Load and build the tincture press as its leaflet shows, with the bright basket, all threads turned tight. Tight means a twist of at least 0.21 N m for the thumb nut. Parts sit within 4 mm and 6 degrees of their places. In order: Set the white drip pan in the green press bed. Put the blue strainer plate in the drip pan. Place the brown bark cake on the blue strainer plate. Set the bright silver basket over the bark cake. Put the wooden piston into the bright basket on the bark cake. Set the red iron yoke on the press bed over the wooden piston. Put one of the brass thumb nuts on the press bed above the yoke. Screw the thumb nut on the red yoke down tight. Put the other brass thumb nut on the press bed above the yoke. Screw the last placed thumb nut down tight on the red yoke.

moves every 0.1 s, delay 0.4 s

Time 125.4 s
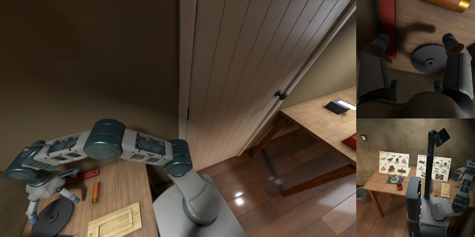C546 R362656281474596488484483403160t500408657i592500657m500592657r408500658e447573300

R499501501
R497502502
R496503503
R496503504e497508503
R496503504e498508503
R496503503e496505501
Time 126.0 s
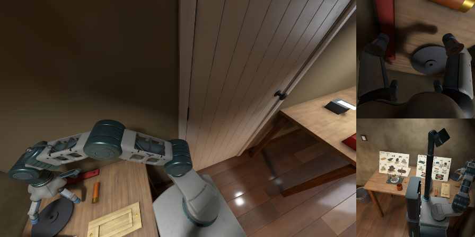C546 R361658281474596487484483403160t500408657i592500657m500592657r408500658e446574300

R496503502
R496503503
R497503504
R497503503
R496503502
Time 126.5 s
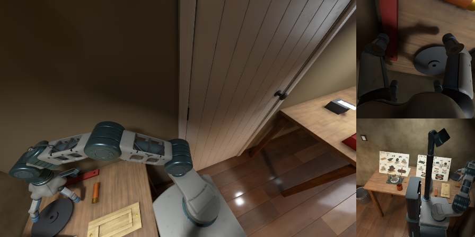C546 R359659282474596487484483403160t500408657i592500657m500592657r408500658e444577301

R496503503
R496503503
R496502503
R496503503
R496503503
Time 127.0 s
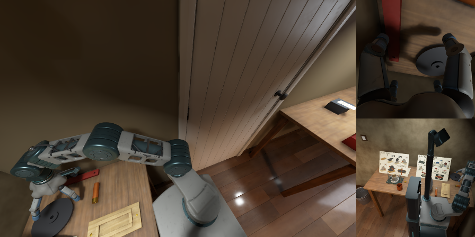C546 R357661284474596487484483403160t500408657i592500657m500592657r408500658e443579301

R497503503
R498503502
R499504502
R499504503
R499504503
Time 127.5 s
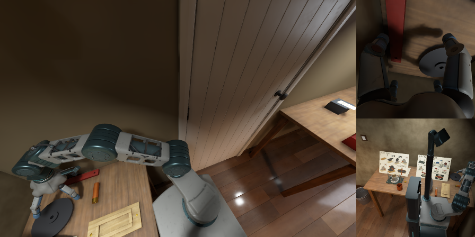C546 R355663285474596487484483403160t500408657i592500657m500592657r408500658e441581302

R500504501
R500503500
R500503500
R500503501
R500504500
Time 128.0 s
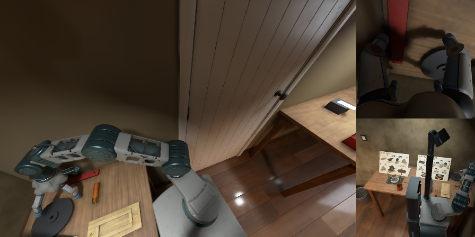C546 R354665287474596487484483403160t500408657i592500657m500592657r408500658e440582302

R500503500
hold
hold
R501500500
hold
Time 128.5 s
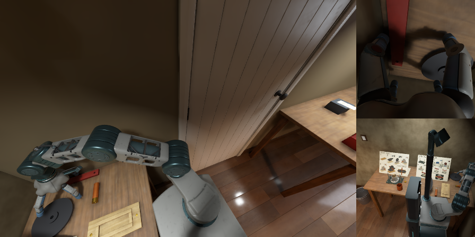C546 R354667287474596487484483403160t500408657i592500657m500592657r408500658e439583302

R501500498
R502500495
R503500491
R505500488
R506500487
R505500489500500499500t500503502
R503500492t500504502
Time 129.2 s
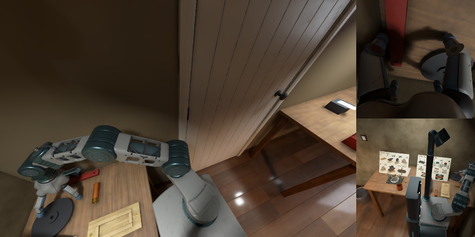C546 R354667286473596487484483403160t500407657i592500657m500592657r408500658e440583302

hold
R501500498499500500500t500505502
hold
hold
Rt500504501
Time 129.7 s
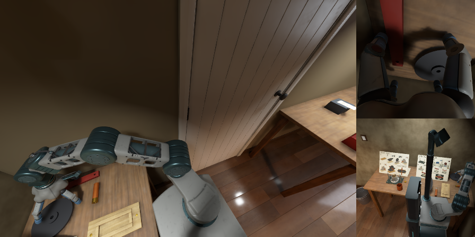C546 R356667281474596488484483403160t500406657i592500657m500592657r408500658e440581299

Rt500503501
hold
hold
hold
Rt500501500
